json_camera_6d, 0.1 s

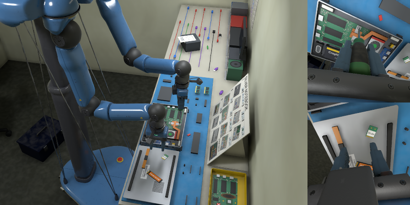R 17 206 1485, 1 74 67, 98 13 -16, 44. L 137 9 1609, 1 74 67, 3 67 -74, 30. Base. Camera 1259, -1 -74 -67
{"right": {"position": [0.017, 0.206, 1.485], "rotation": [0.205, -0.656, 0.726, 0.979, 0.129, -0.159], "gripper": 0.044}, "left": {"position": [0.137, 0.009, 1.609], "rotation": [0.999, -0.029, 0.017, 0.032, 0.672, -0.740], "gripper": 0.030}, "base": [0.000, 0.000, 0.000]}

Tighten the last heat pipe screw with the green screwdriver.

{"right": {"position": [0.017, 0.206, 1.485], "rotation": [0.205, -0.656, 0.727, 0.979, 0.129, -0.159], "gripper": 0.044}, "left": {"position": [0.137, 0.009, 1.609], "rotation": [0.854, -0.355, 0.380, 0.520, 0.571, -0.635], "gripper": 0.020}, "base": [0.000, 0.000, 0.000]}
